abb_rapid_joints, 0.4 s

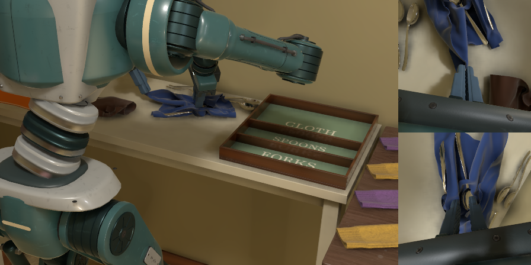R joints 62 38 -84 102 54 -62 -60, 491 -95 41, 33 25 -91, 72 57 41, 16. L joints 66 34 -85 86 90 -58 -59, 493 66 44, 1 -48 -88, -97 22 -13, 2. Torso joints 376. Base. Camera -886 -650 719, 82 33 -46, 38 -93 1
T_ROB_R: MoveAbsJ [61.9,38.3,-83.9,102.2,53.9,-62.3,-60.5], vmax, fine, tool0;
T_ROB_R: g_MoveTo 16.4;
T_ROB_L: MoveAbsJ [66.0,34.2,-84.7,85.8,90.0,-58.3,-59.5], vmax, fine, tool0;
T_ROB_L: g_MoveTo 1.8;
Set_torso [376.3];
Set_base [0.0,0.0,0.0];

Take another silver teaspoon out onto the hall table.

T_ROB_R: MoveAbsJ [60.7,37.0,-84.0,101.8,50.5,-63.6,-54.9], vmax, fine, tool0;
T_ROB_L: g_MoveTo 2.8;
Set_base [0.0,0.1,0.0];
